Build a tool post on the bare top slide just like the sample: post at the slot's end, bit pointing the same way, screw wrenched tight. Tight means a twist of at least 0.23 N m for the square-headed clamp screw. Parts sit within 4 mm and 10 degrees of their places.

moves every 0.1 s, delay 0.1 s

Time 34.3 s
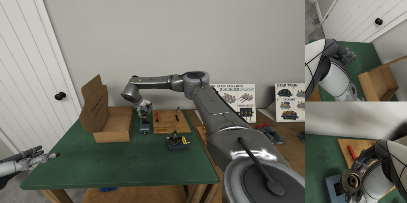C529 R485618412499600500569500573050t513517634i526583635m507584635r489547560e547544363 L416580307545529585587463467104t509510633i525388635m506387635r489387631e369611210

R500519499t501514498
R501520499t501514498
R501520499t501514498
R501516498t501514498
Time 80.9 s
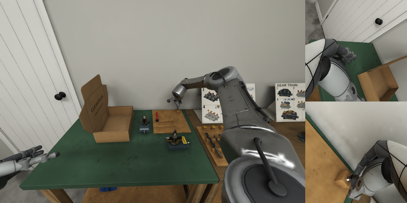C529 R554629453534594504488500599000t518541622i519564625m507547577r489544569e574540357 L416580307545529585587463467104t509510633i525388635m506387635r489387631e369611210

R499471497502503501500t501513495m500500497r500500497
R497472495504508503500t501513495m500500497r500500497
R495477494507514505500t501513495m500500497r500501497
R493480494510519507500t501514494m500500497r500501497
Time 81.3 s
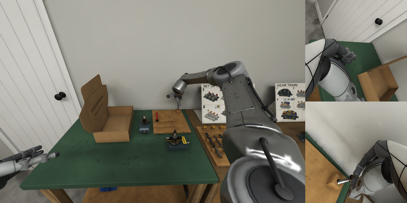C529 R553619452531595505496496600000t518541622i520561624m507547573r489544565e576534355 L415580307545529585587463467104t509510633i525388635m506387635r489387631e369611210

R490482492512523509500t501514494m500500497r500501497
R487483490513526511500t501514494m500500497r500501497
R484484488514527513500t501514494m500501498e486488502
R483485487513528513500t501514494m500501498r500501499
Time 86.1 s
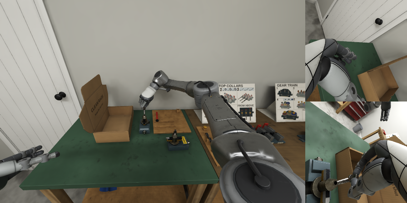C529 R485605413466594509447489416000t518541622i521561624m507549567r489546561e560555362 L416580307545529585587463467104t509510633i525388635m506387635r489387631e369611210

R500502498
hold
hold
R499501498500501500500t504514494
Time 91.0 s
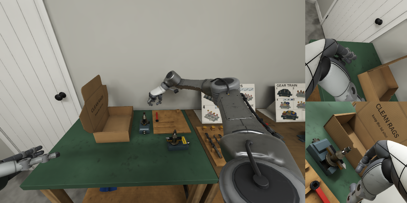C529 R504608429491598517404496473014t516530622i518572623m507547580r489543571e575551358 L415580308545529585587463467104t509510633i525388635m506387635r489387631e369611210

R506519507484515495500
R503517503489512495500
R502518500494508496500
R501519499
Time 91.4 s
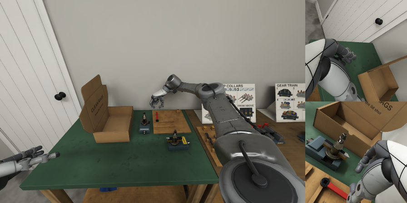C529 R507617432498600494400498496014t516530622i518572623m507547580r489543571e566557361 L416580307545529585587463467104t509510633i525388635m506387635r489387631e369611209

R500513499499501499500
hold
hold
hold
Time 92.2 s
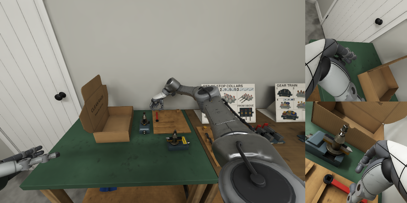C529 R508622432500600492400500499014t516530622i518572623m507547580r489543571e563561362 L416580307545529585587463467104t509510633i525388635m506387635r489387631e369611210

R502525499
R502525499
R501522498
R500518497
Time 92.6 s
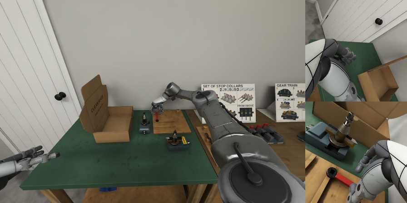C529 R508632433500600492400500499014t516530622i518572623m507547580r489543571e562567361 L416580307545529585587463467104t509510633i525388635m506387635r489387631e369611210

R499513497
R500509498
hold
hold
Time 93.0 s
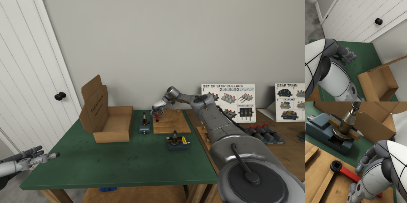C529 R509639433500600492400500499014t516530622i518572623m507547580r489543571e560571361 L416580307545529585587463467104t509510633i525388635m506387635r489387631e369611210

hold
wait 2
Rt500503500i500497500
Rt500504500i500495500
Rt501504500
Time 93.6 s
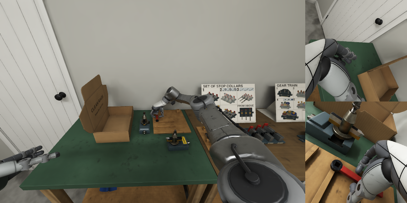C529 R509639433500600492400500499011t517531622i518571623m507547580r489543571e560571361 L416580307545529585587463467104t509510633i525388635m506387635r489387631e369611210

Rt501504500i501495500
Rt501504500i501495500
Rt501504500i501495500
Rt501504501i500501500
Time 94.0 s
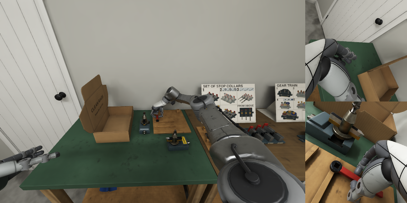C529 R509639433500600492400500499004t517536622i519565624m507547580r489543571e560571361 L416580307545529585587463467104t509510633i525388635m506387635r489387631e369611210

Rt500503499i500496498
Rt501511496i502487494m500500498r500500498
Rt502519491i504479488m500500496r500500497
R500496498t502522490i505478487r500500497
R500490498t502523490i504478487m500500497r500500497
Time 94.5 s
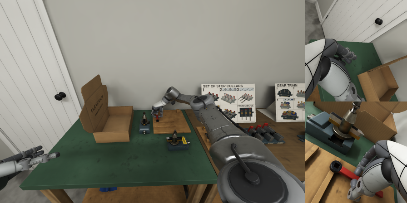C529 R509639433500600492400500499000t518538622i519563623m507547578r489543569e560571361 L416580307545529585587463467104t509510633i525388635m506387635r489387631e369611209

R500484497501498500500t502523490m500500497r500500497
R499479497502494500500t502523490m500500497r500500497
R500479497502488501500t502522490m500500497r500501497
R500483497503481501500t502522490m500500497r500501497
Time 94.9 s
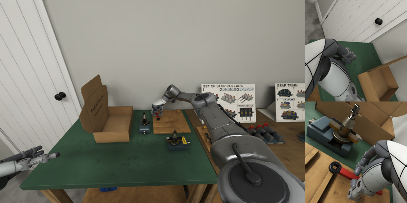C529 R508634433500600494400500496000t518539622i520562623m507547574r489543565e561568361 L416580307545529585587463467104t509510633i525388635m506387635r489387631e369611209

R499489497504480501500t502522490m500500497r500501497
R499492496503484501500t502522490m500500497
R500493495502488500500t502522490m500501497r500501498e473509501
R500494494502489500500t502522490e480507499
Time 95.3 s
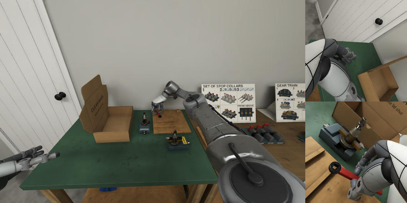C529 R509629433499600498404499471000t518539622i520562623m507547570r489545562e550571362 L416580307545529585587463467104t509510633i525388635m506387635r489387631e369611209

R499493494503489500500t502522490m500501499r500502499e485505500
R498493494504489500500t502522490e492499501
R499493494505486500500t502522490e497489502
R500490493506482500500t502522490e499477503
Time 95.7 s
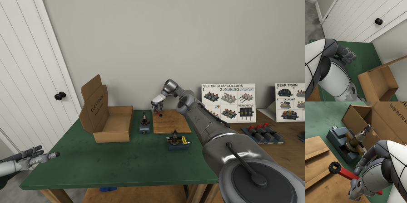C529 R508627433499600503410500455001t518538622i520562623m507548568r489547560e545571362 L416580307545529585587463467104t509510633i525388635m506387635r489387631e369611210

R502489492507479499500t502522490e496480503
R502488492508475499500t502522490e491489501
R500487492509471498500t502522490i503479488e488494500
R499487492510469496500t503522490e491482500
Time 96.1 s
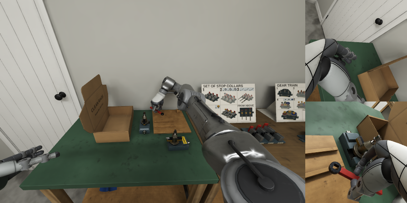C529 R508624432497599512428506431001t518538622i520562623m507548568r489547560e543564363 L416580307545529585587463467104t509510633i525388635m506387635r489387631e369611210

R500486491510469495500t503522490e499470501 Le501501501
R500484490510470494500t503523490e502468500
R500484491510470493500t503523490e501475499
R499485491509469492500t503523489e499480498
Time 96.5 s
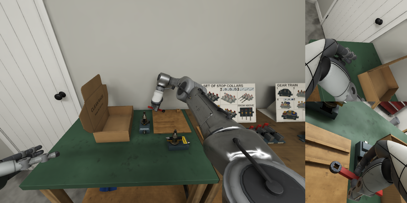C529 R508619430494597525466521408001t518538622i519563623m507548568r489547560e543552363 L416580307545529585587463467104t509510633i525388635m506387635r489387631e369611210

R499486492508469491500t503522489e497480497
R499486493507470490500t503522489
R499486492506470490500t503522489
R498486492505470489500t503522489e492484497
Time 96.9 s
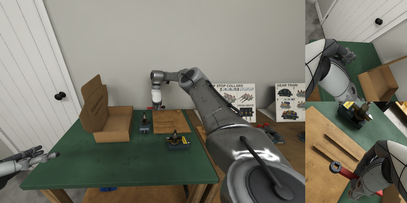C529 R507613429491594534512535407001t518539622i519563623m507548568r489547560e544541362 L416580307545529585587463467104t509510633i525388635m506387635r489387631e369611210

R498486492504470488500t503522489
R498486492503470488500t503522489
R498487492501469488500t503522489
R498487491500470487500t503522489
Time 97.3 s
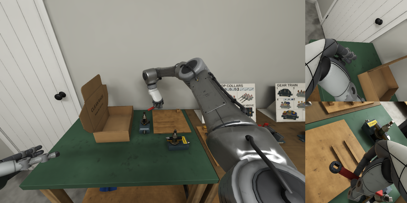C529 R506608426490593536556535425001t518539622i519563623m507548568r489547560e543531360 L416580307545529585587463467104t509510633i525388635m506387635r489387631e369611210

R497488491499470487500t503522489e492491498
R496489491498470488500t503522489
R497490491497470489500t503522490
R496490490496469490500t503522490
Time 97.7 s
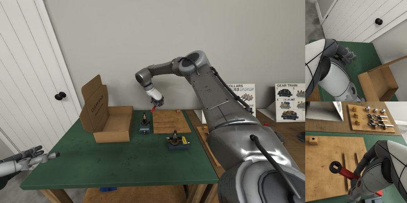C529 R506604423491595531588521458001t518539622i519563623m507548568r489547560e542525359 L416580307545529585587463467104t509510633i525388635m506387635r489387631e369611210

R496491489495469490500t503522489
R496492489494469490500t503522489
R496493489494470491500t503522489
R496495488494470493500t503523489
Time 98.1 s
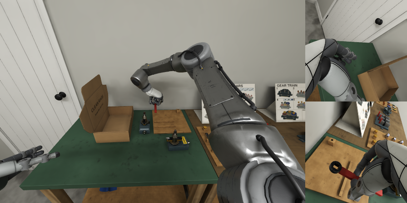C529 R504601418494598520600506502001t518539622i519563623m507548568r489547560e543519357 L416580307545529585587463467104t509510633i525388635m506387635r489387631e369611210

R496496488494469494500t503523489e512496498
R496498488494469494500t503522489
R496499488494469495500t503522489
R496501489495469497500t503522489
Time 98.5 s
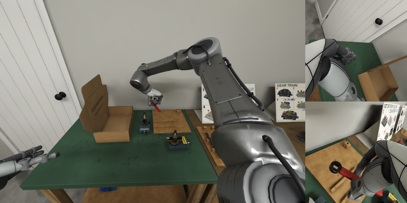C529 R502600413497600509589498546001t518539622i519563623m507548568r489547560e548515355 L416580307545529585587463467104t509510633i525388635m506387635r489387631e369611210

R497503490495470498500t503523490
R497504491496474498500t503523490
R498506493498479499500t503523489
R499512495499486500500t503522489
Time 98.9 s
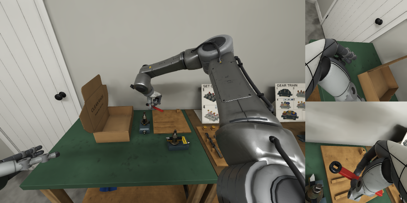C529 R501602409500600501561499579001t518539622i519563623m507548568r489547560e556514354 L416580308545529585587463467104t509510633i525388635m506387635r489387631e369611210

R499516496499493500500t503522489
R500512498500497500500t503523489
Rt503523489
Rt503523489
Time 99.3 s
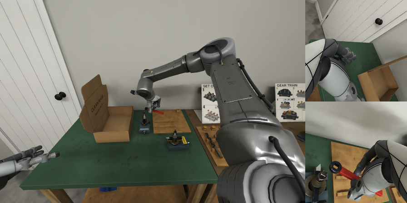C529 R500608408500600500549500587001t518539622i519563623m507548568r489547560e558516354 L416580308545529585587463467104t509510633i525388635m506387635r489387631e369611210

Rt503522489
Rt503522489
Rt503523489
Rt503523489
Rt503523489
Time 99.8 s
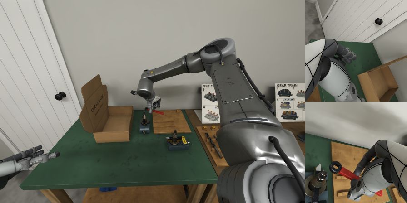C529 R500608408500600500549500587001t518539622i519563623m507548568r489547560e558516354 L416580308545529585587463467104t509510633i525388635m506387635r489387631e369611210

Rt503523489
R500498499t503523489
Rt503523489
Rt503523489
R498499498500501498500t503523489
R494499496500502494500t503523489
R489498493501504490500t503523489
